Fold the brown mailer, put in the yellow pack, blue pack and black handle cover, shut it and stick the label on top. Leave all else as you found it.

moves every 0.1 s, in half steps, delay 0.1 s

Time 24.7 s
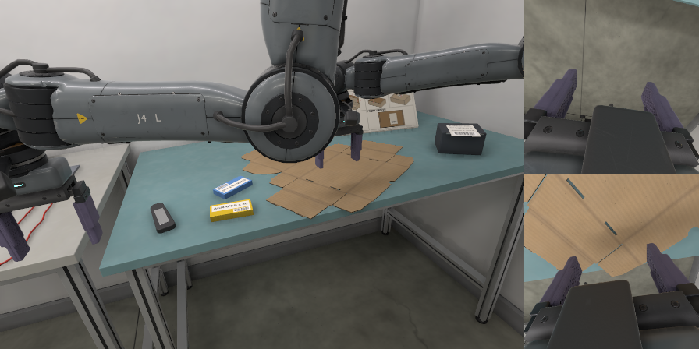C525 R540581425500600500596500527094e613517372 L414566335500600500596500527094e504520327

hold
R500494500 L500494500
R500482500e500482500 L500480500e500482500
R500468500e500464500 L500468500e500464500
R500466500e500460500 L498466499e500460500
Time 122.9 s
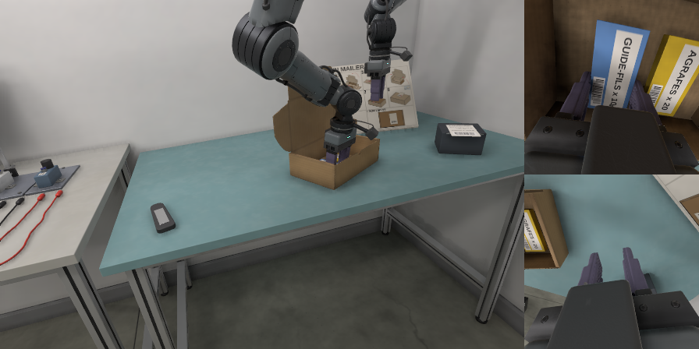C525 R594561508500600500560500580032e654456536 L545600451492599508573500569055e499504390

hold
hold
hold
L498502499500502500515
hold
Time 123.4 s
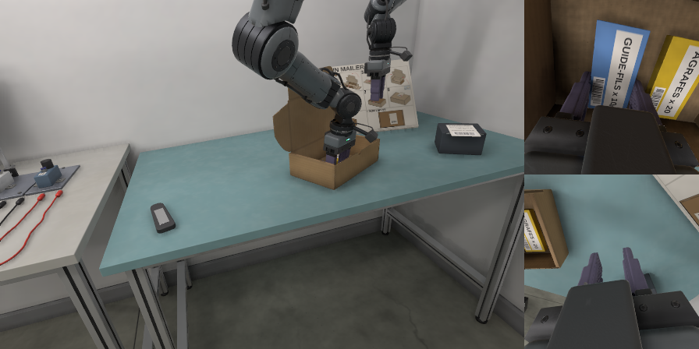C525 R594561508500600500560500580032e654456536 L545601451492599509573500569055e499504390

hold
hold
hold
hold
L502474501
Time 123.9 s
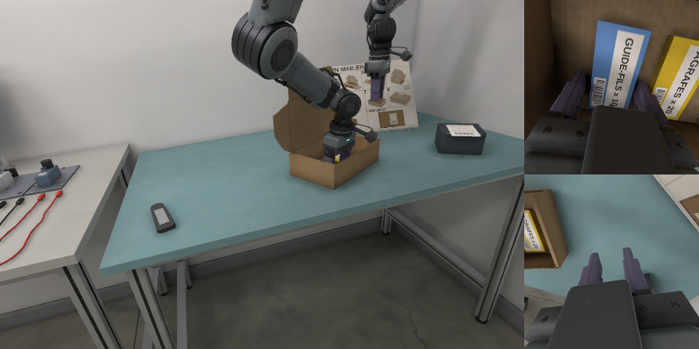C525 R594561508500600500560500580032e654456536 L545602451492599509573500568070e499504390

L503430499
L499404497e512510461
L496400498e539520461
L479418488500500500496e554526444
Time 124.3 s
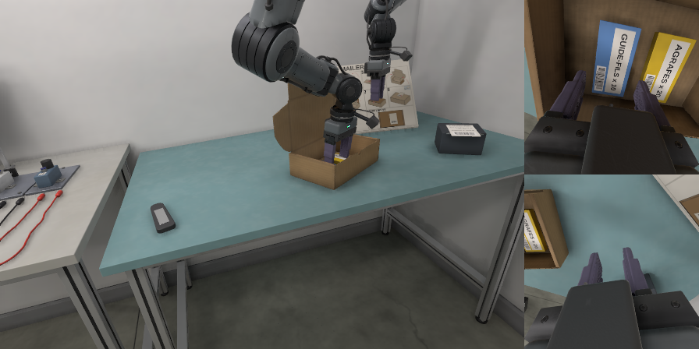C525 R594561508499600500560500580032e654456536 L545589451492599509573500568070e499505385

L455450464498502499500e546518420
L433478442e525504405
L419492433497504501500e490486408
L416498431497506501500e456470422
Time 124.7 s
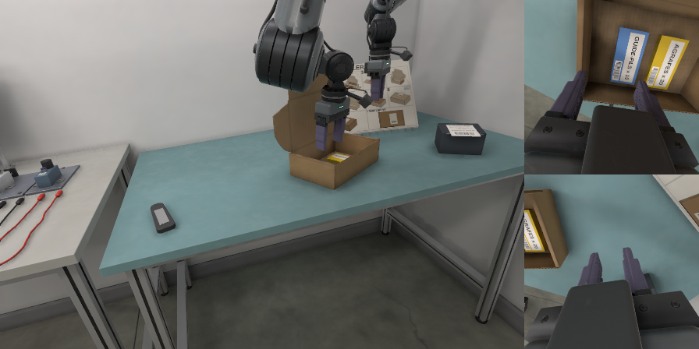C525 R594561508499600500560500580032e654456536 L537576444493599508574499567070e508509368

L416498431498506499500e435456432
L417498432498504499500e432448435
L419500433498504499500
L416500440496504498500
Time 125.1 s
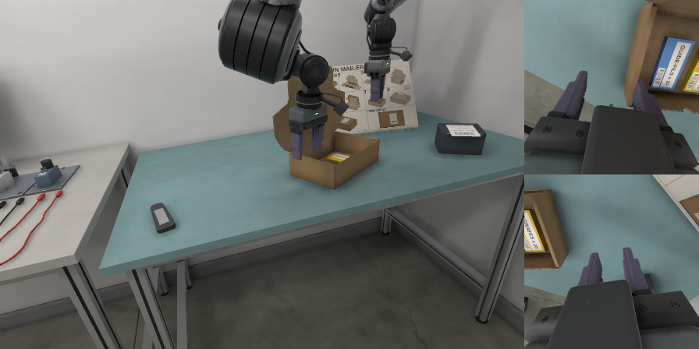C525 R594561508499600500560500580032e654456536 L518575429494600507577500564066e496500352

L412500448496504498500
L410500456499506497500
L408500461499506497500
L403502470498504499500
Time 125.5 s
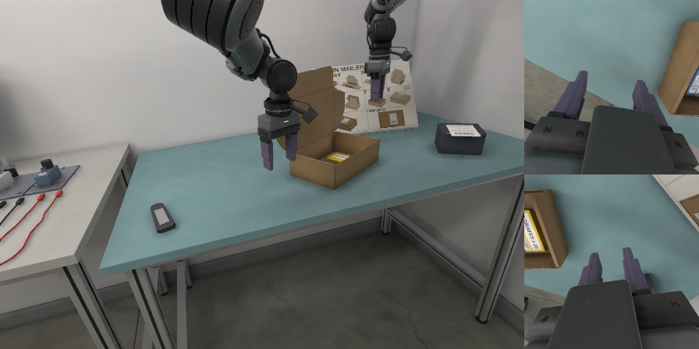C525 R594561508499600500560500580032e654456536 L499575417495600506579500561066e485488341

L399504479498504499500
L395502486496506498500
L395502491496506498500
L394504492498506499500
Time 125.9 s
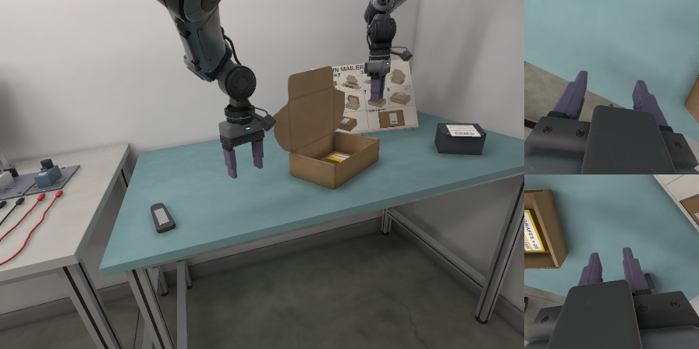C525 R594561508499600500560500580032e654456536 L477576412497600504582500558066e478480339

L394504492498504499500
L394502492498504499500
L396504493498506499500
L396504493496506498500
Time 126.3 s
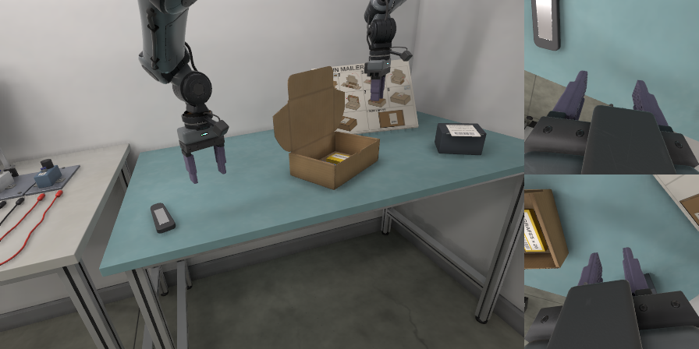C525 R594561508499600500560500580032e654456536 L453577410498600503584500555066e474477343

L394504494496506498500
L399508492
L412518492497504501500
L436542495
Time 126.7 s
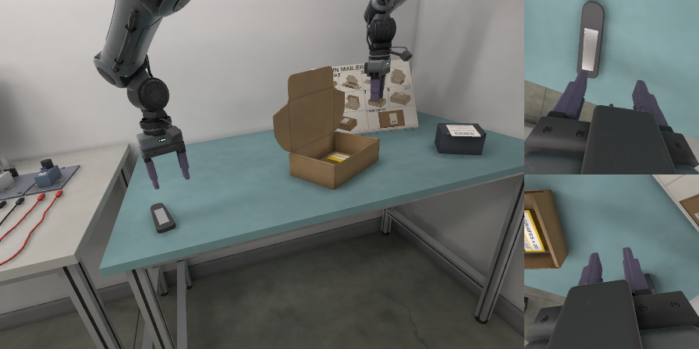C525 R594561508499600500560500580032e654456536 L430578409500600501586499551066e469477353

L467574499500502500500
L490572497
L501538498499500502500
L498508499
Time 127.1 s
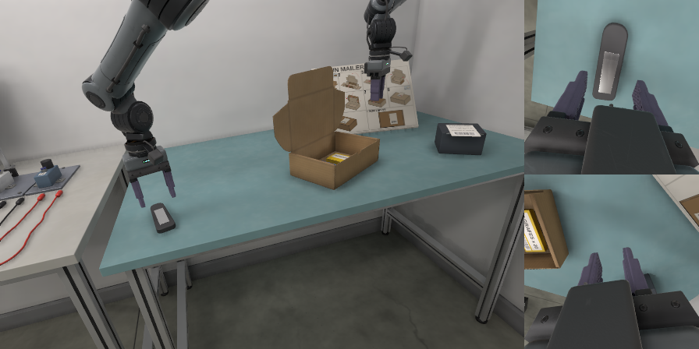C525 R594561508500600500560500580032e654456536 L421591408501600500587499549066e469481367

hold
hold
hold
L498536499
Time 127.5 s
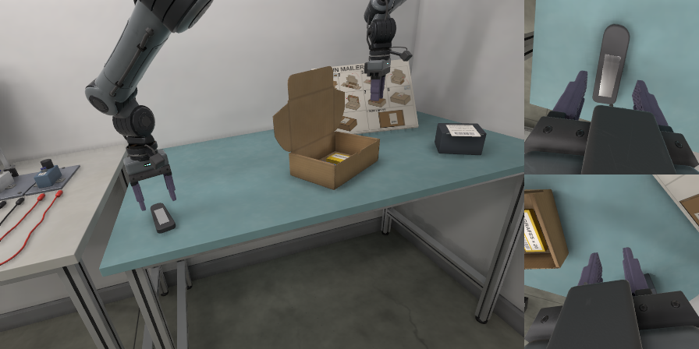C525 R594561508500600500560500580032e654456536 L421592408500600500587500550066e469482368

L497566496500502500500
L500552500
L498524499
hold
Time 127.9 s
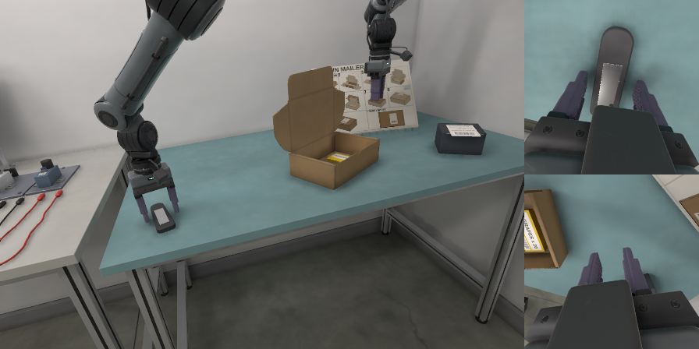C525 R594561509500600500560500580032e654456536 L421601408500600500587500549066e471485378

hold
hold
L500500500500500500495
hold
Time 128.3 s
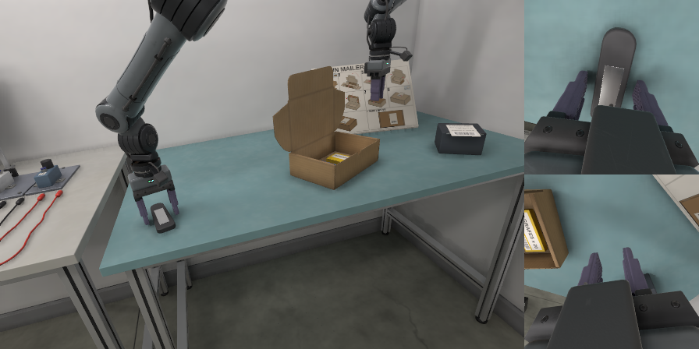C525 R594561508500600500560500580032e654456536 L421602407500600500587500549066e471485379

hold
hold
L500500500500500500495
hold
L500500500500500500495
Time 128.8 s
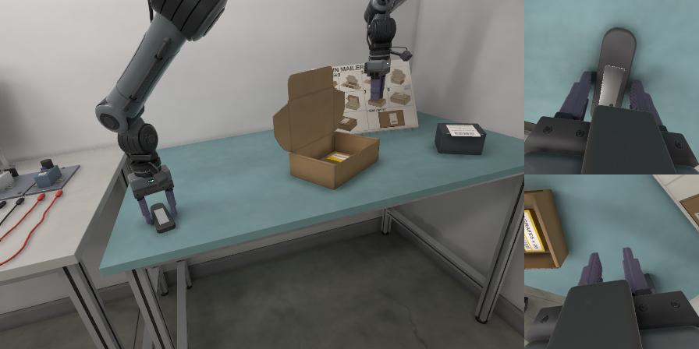C525 R594561508500600500560500580032e654456536 L421602407500600500587500549056e471485379

hold
L500500500500500500495
hold
L500500500500500500495
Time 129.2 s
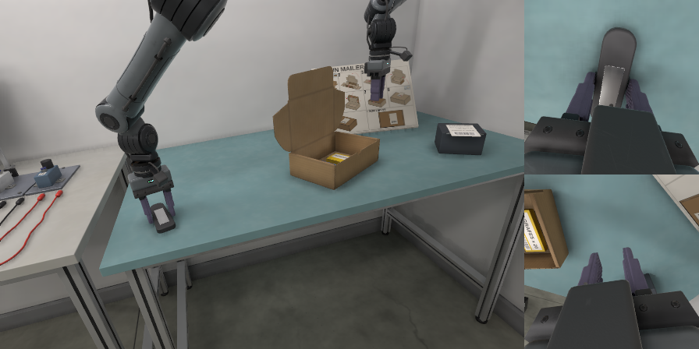C525 R594561508500600500560500580032e654456536 L421602407500600500587500549046e471485379

hold
L500500500500500500495
hold
L500500500500500500495
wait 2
L500466500
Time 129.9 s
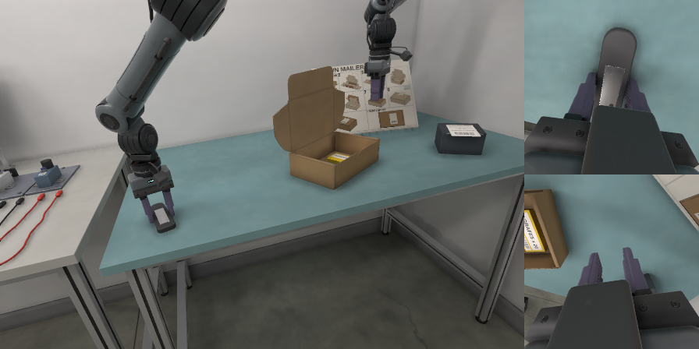C525 R594561508500600500560500580032e654456536 L421602407500600500587500549042e471485379

L500428500
L504414496500502500500
L521420502501506498500e488468429
L548438506501514498500e493472437
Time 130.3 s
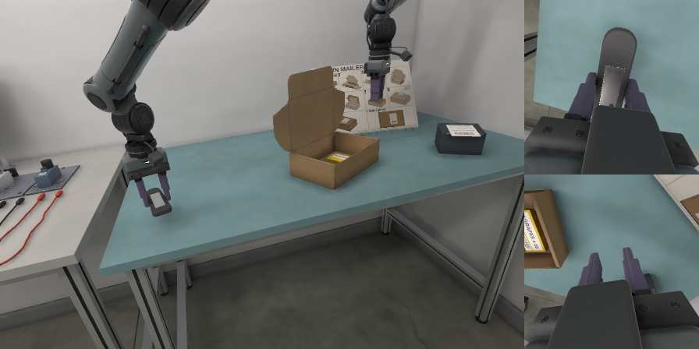C525 R594561508499600500560500580032e654456536 L422588407499600500588500548042e469481365

L572460507498520499500
L593478506498526499500
L601488508501530498500
L604492507501530498500
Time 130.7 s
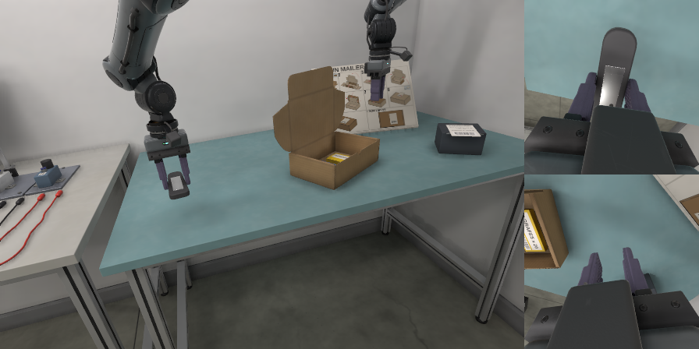C525 R594561508500600500560500580032e654456536 L439579409500600500595501532042e469477352

L606494508501530498500
L606494508500530500500
L606492508500530500500
L605492509500530500500
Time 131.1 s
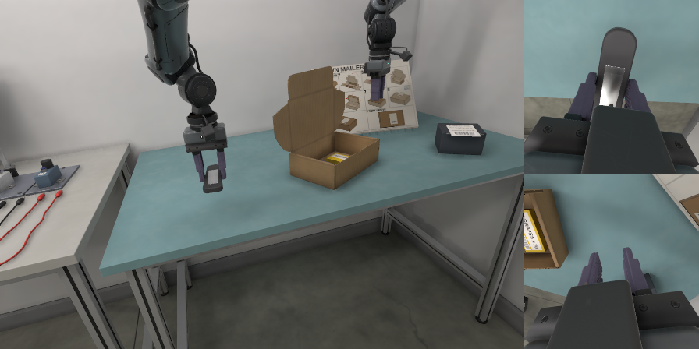C525 R594561508500600500560500580032e654456536 L462578411499600500600501510042e472476344

L605492509499530497500
L604494511499530497500
L601494517500530500500
L599496525500528500500
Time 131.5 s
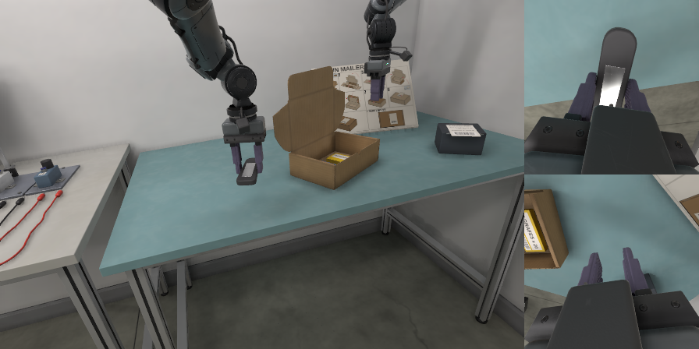C525 R594561508500600500560500580032e654456536 L485576413500600500599500486042e475479343

L596496532500528500500
L591496541500526500500
L590498549500526500500
L586500556500526500500e516542580
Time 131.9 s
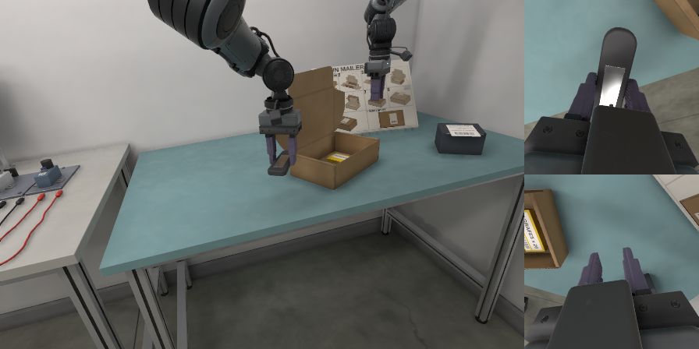C525 R594561508500600500560500580032e654456536 L506575420500600500594500466042e480488350

L583500561500524500500e503528602
L581500567498522499500e497518619
L583500568498522499500e501510628
L581500567500524500500e507500631
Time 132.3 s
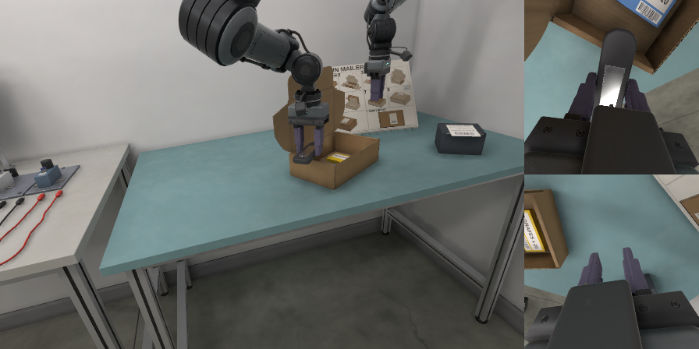C525 R594561508500600500560500580032e654456536 L525576435500600500586500449042e482495372

L581500567500524500500e513490631
L580500569499524497500e524482632
L582500569499524497500e534474630
L569514559500520500500e542480605
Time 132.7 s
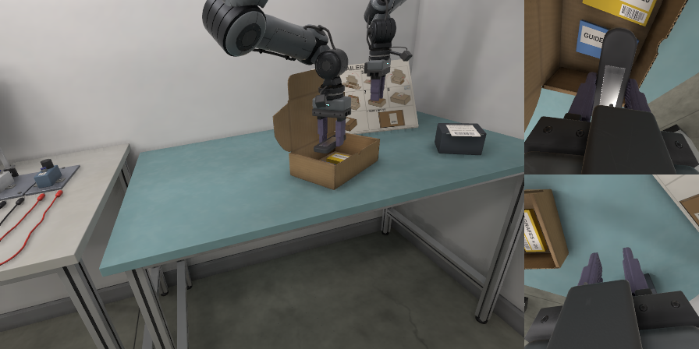C525 R594561508500600500560500580032e654456536 L543576450500600500575500434042e485493401

L552536544500514500500e543498562
L531564524500508500500e539516520
L512588508e534526490
L502580501503502499500
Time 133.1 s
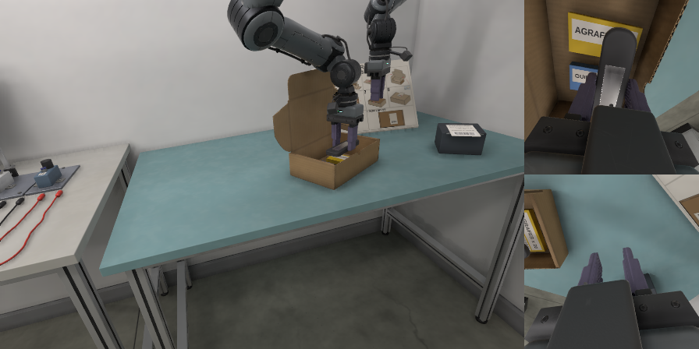C525 R594561508500600500560500580032e654456536 L553587458500600499569500427042e495492417

L499546497
L498520499
L498514499
L501510498
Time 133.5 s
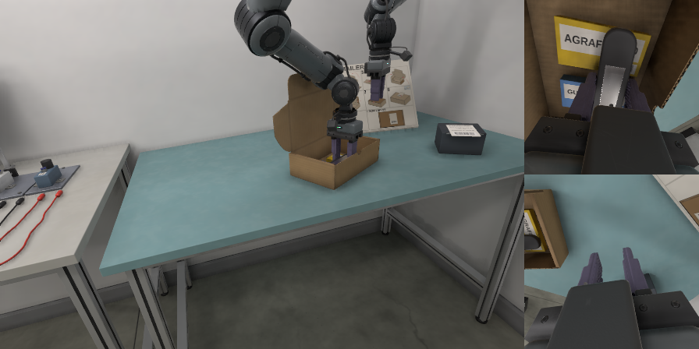C525 R594561508500600500560500580032e654456536 L553596458500600500568500427042e498495415

hold
L500502500
hold
hold
L500502500500500500515
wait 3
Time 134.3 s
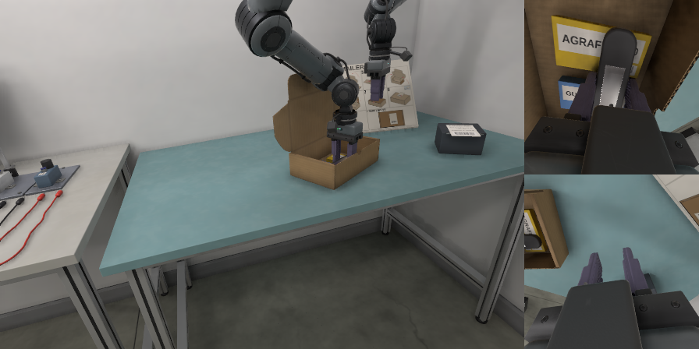C525 R594561508499600500560500580032e654456536 L553597458500600500568500427044e499496415

hold
hold
L500474500
L500430500
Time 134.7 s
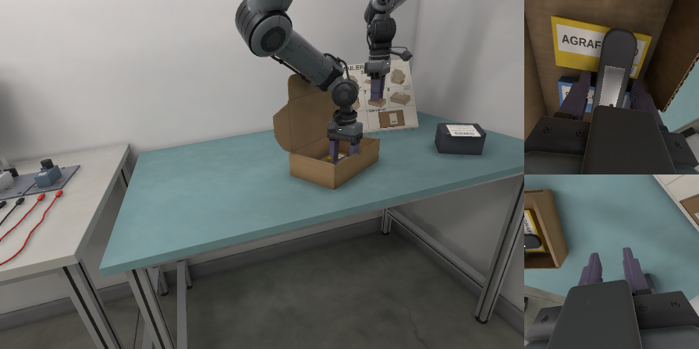C525 R594561508500600500560500580032e654456536 L553597458500600500568500427057e499496415

L495404497500494500475
L487400491500486500500e466474510
L472410475499470502500e451456518
L452422458497450501500e434444507
